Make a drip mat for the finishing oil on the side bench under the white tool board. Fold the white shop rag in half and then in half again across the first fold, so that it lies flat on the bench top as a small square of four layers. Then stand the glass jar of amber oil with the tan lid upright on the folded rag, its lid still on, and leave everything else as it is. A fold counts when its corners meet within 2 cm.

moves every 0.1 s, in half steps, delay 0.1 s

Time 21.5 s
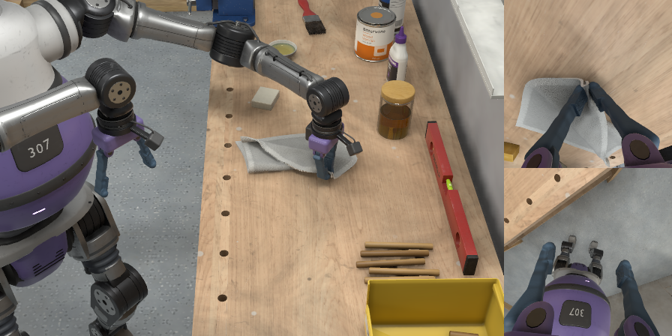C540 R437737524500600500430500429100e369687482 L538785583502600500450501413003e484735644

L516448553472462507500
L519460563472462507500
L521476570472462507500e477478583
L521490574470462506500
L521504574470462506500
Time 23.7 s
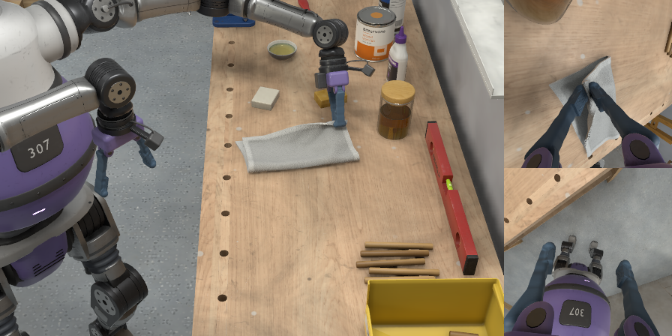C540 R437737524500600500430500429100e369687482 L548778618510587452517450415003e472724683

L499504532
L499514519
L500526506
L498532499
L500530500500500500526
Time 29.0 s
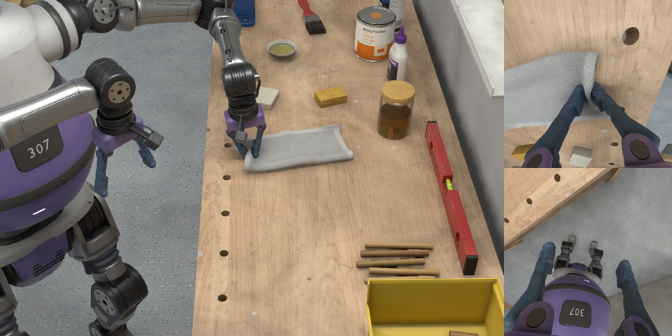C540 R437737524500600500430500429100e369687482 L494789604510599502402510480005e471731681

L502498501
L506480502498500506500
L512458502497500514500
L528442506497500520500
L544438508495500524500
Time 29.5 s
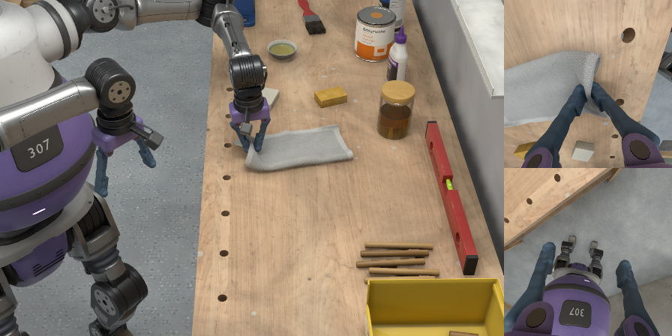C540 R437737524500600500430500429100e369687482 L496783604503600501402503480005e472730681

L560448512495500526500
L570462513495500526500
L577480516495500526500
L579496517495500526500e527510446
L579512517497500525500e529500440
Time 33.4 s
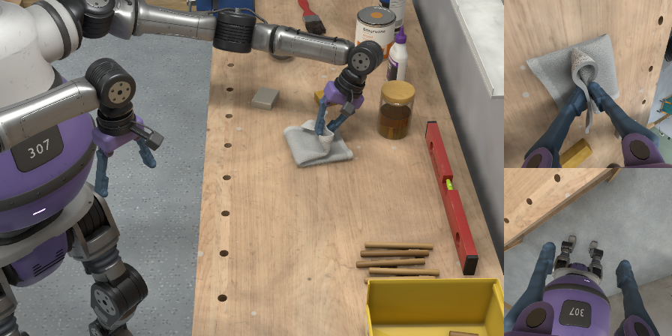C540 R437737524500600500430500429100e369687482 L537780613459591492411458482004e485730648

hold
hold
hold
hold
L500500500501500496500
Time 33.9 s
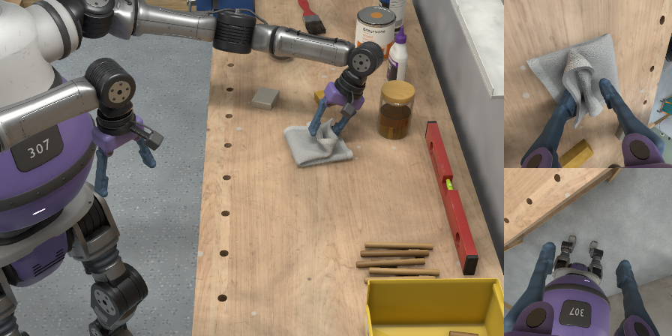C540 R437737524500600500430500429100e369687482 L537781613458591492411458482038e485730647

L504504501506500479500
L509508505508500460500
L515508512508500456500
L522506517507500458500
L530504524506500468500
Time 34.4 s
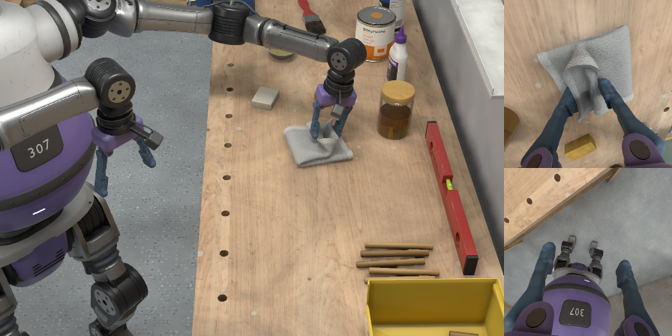C540 R437737524500600500430500429100e369687482 L540782615486599498403486480038e482731660

L534500530504500478500
L537500533
L535498532
L531490526
L523480517
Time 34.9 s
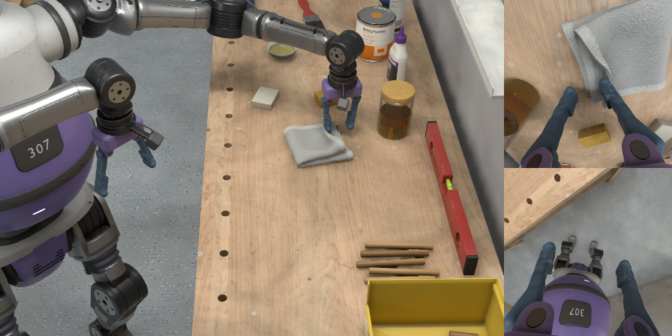C540 R437737524500600500430500429100e369687482 L549782623499600500402499480038e480729665

L509468503
L500462494501500498500
L498474495
hold
hold
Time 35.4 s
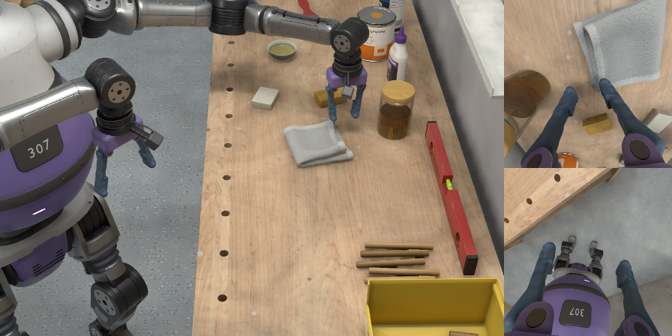C540 R437737524500600500430500429100e369687482 L551775624500600500402500480038e482727664

hold
L496500494500478500540
L493500489500454500540
L492500486500440500540
L491500484500430500531e500500500
L489502483500426500500
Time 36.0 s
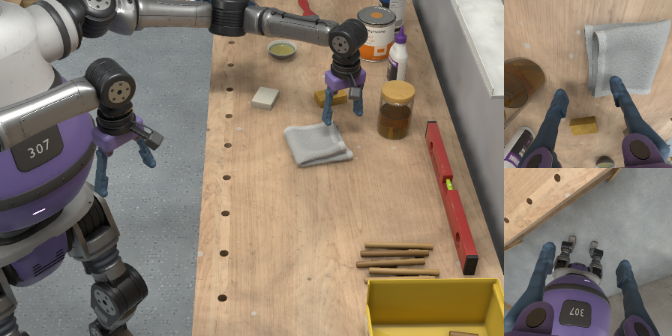C540 R437737524500600500430500429100e369687482 L550775622500600500412500452079e481728663

L488502485500426500500
L488502485500426500500
L490504486500426500500
L490508486500426500500
L492510486500426500500
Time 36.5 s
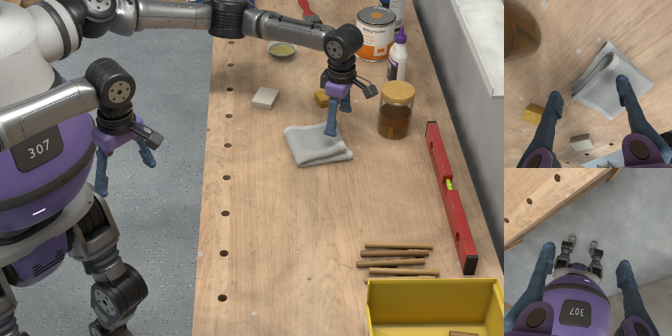C540 R437737524500600500430500429100e369688482 L547776618500600500465501407088e481730663

L493512491500432500500
L496516494500442500500
L499532497498466499500
L500546500
L500540500
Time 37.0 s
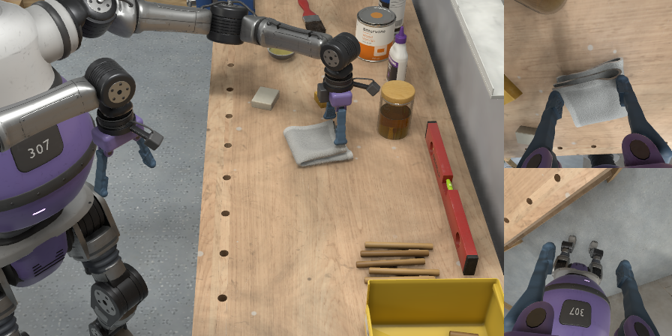C540 R437737524500600500430500429100e369688482 L545781615500600500519500402088e480733662

L500526500500500500500
hold
L500500500
L500476500
L502448501501502498512
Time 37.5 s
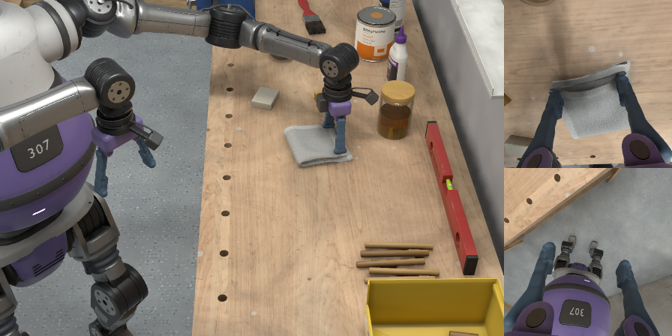C540 R437737524500600500430500429100e369688482 L545786615500600500520500402088e480735662

L509430505500506487500e501470522
L515424510503510475500e495464537
L520422516503512469500
L525420518502512465500
L532422523503512465500
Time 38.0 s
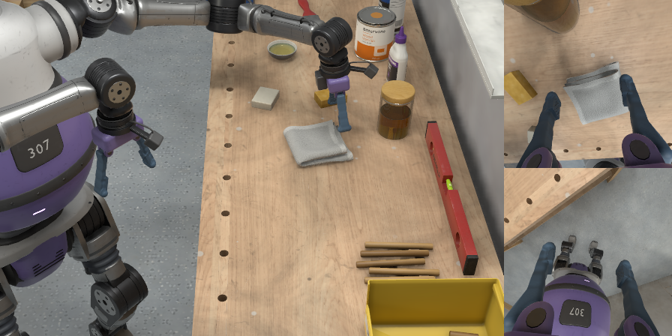C540 R437737524500600500430500429100e369688482 L548768617517599501513499401100e479727669

L538428529502514465500
L549438535502514465500
L556450540504512467500
L552478532502510471500
L544504520502508477500
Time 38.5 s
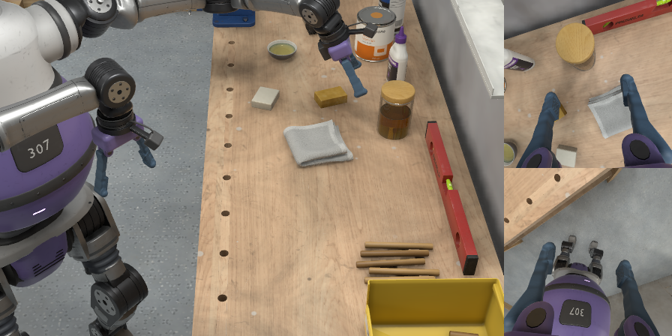C540 R437737524500600500430500429100e369688482 L560749626548588500500499400100e476719679

L524510509500506487500
L507504503
hold
hold
hold
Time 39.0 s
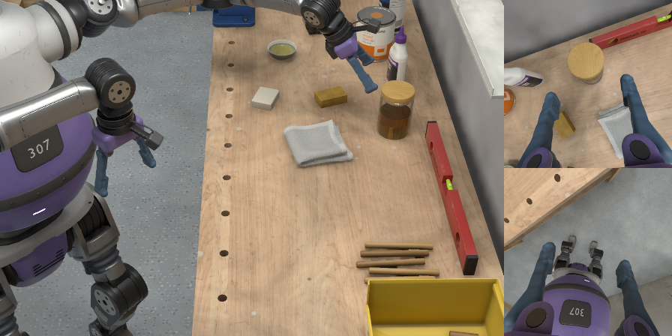C540 R437737524500600500430500429100e369688482 L566750629557582498496500400100e474718681

hold
L523532496
L547564494
L556580493
L555576497
L548568498
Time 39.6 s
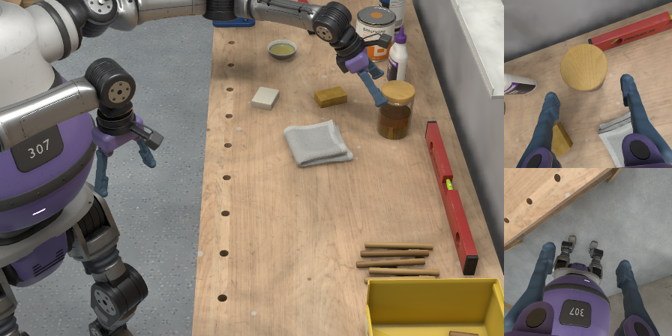C540 R437737524500600500430500429100e369688482 L574761628557582497496500400100e477725674

L541560498
L530546499
L520528499
L511514500
L506506500
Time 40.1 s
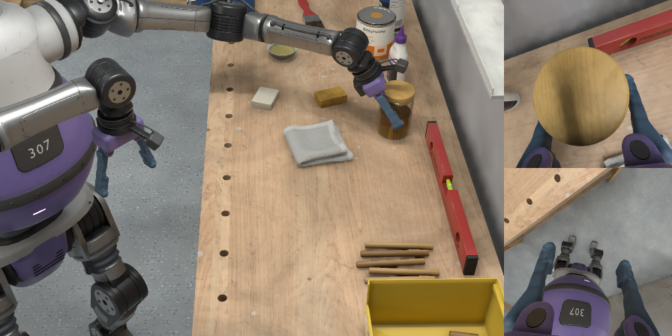C540 R437737524500600500430500429100e369688482 L584775627557582497496500400100e480732664

L504502500
hold
hold
L500500500500500500490
L500500500500500500490
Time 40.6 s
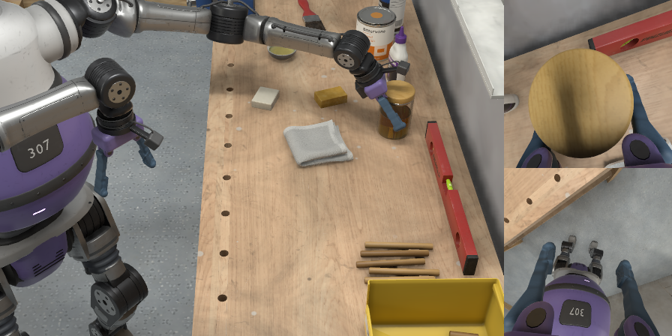C540 R437737524500600500430500429100e369688482 L585777627557582497496500400100e481733662

L500500500500500500471
hold
hold
hold
L500494500
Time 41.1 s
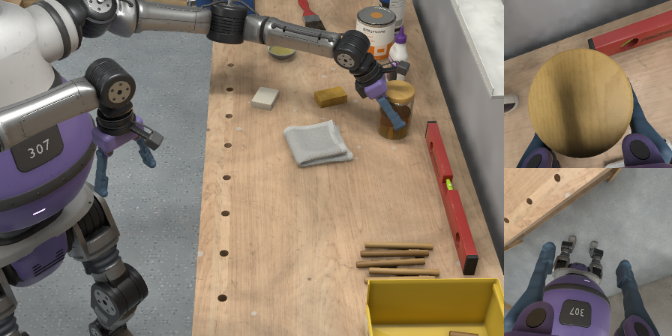C540 R437737524500600500430500429100e369688482 L585777627557582497496500400088e480733663

L500480500
L500456500
L500434500
L498440499
L498468499
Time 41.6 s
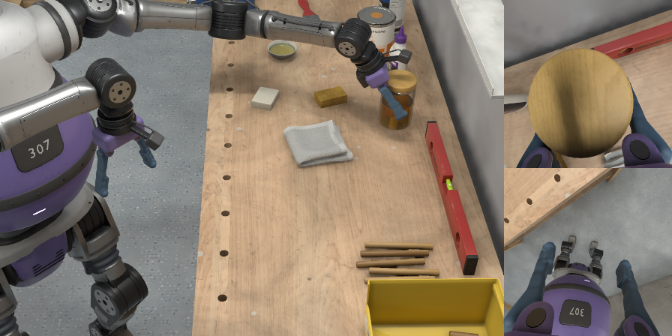C540 R437737524500600500430500429100e369688482 L585767627557582497496500400088e481730663

hold
hold
hold
hold
hold
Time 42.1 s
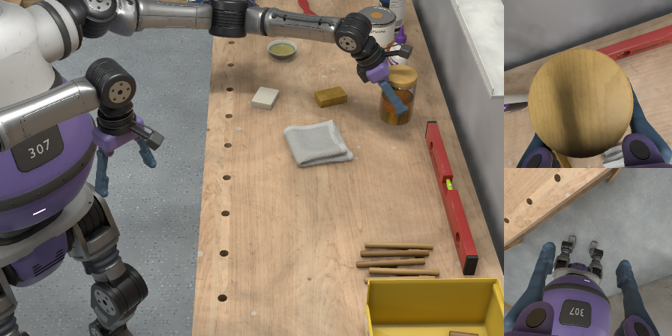C540 R437737524500600500430500429100e369688482 L585766627557582497496500400088e481729663

L498494499
hold
hold
hold
hold
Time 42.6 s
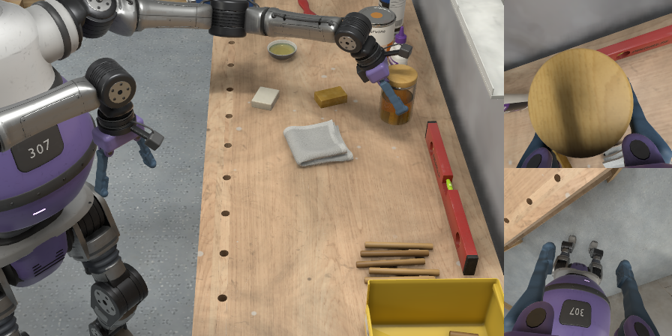C540 R437737524500600500430500429100e369688482 L585765627557582497496500400088e481729663

L477480493
L451462488500502500500e488478545
L427460484
L414468479500502500500
L407480476
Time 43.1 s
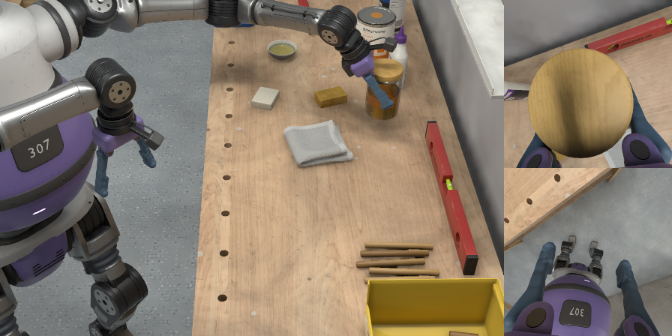C540 R437737524500600500430500429100e369687482 L573759624558582497495500400088e478725672

L406488478499504502500
L404496477
L404504477
L408522477501502503500
L420538481501504503500
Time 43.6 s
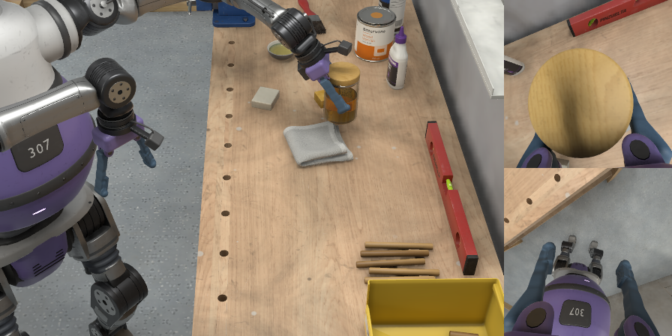C540 R437737524500600500430500429100e369687482 L550758618558581496493500400088e471715686

L443548487
L469548493500502500500
L486540497
L496528500
L497516501
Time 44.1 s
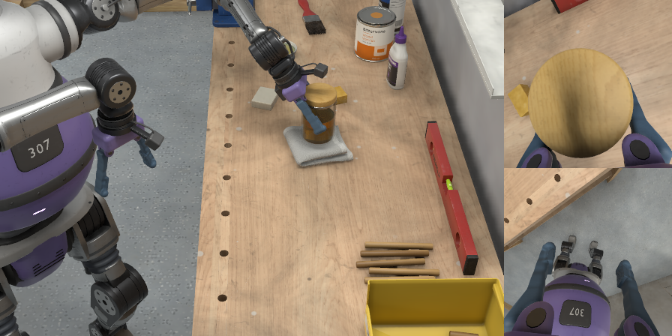C540 R437737524500600500430500429100e369687482 L537771615557582495491500400088e469712688

L498506499
L498502499
hold
hold
hold
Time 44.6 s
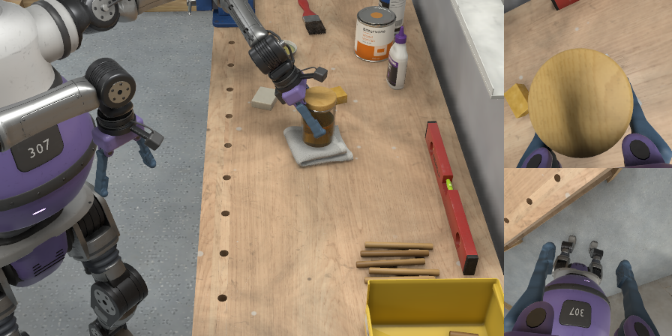C540 R437737524500600500430500429100e369687482 L537772615557582495491500400088e469713688

hold
L500502500499500502511
hold
L500500500500500500500
hold
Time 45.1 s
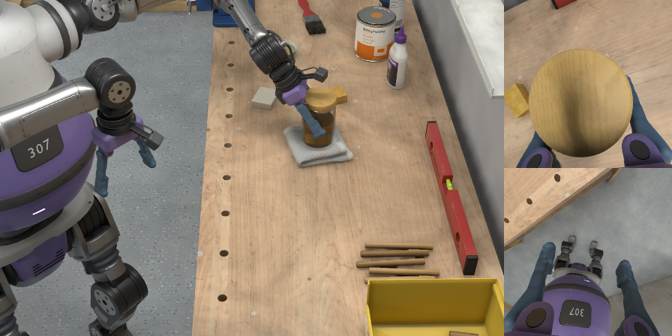C540 R437737524500600500430500429100e369687482 L537773615557582495490500400099e469713688

L496494500
L484476503
L471452502
L463432503
L460420504
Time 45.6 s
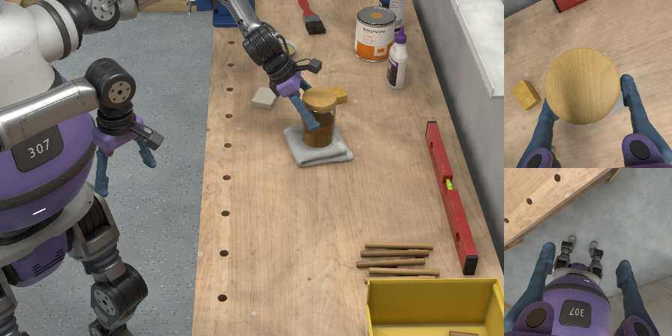C540 R437737524500600500430500429100e369687482 L533765615557582495491500400099e468709690

L462414505
L467414503
L474418501
L480434501
L491466501
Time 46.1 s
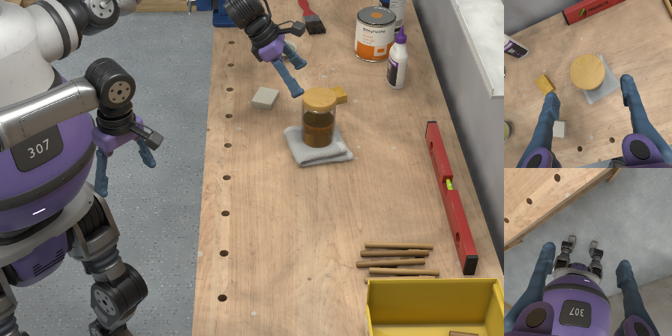C540 R437737524500600500430500429100e369687482 L523742616557582495490500400099e463698694

hold
L502500501
hold
hold
hold
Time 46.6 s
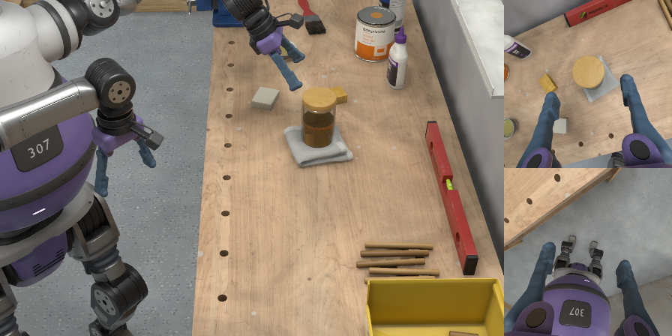C540 R437737524500600500430500429100e369687482 L523740616557582495490500400099e463698694

hold
hold
hold
hold
hold
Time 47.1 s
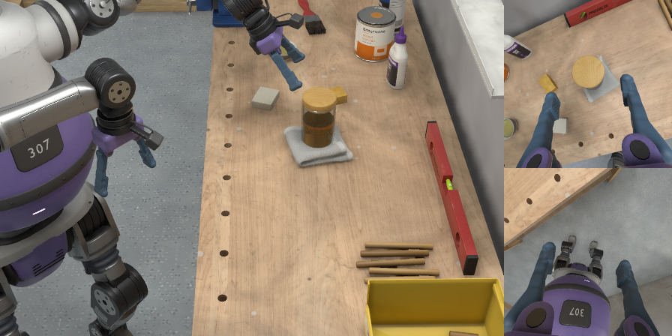C540 R437737524500600500430500429100e369687482 L523740616557582495491500400099e463698694

done
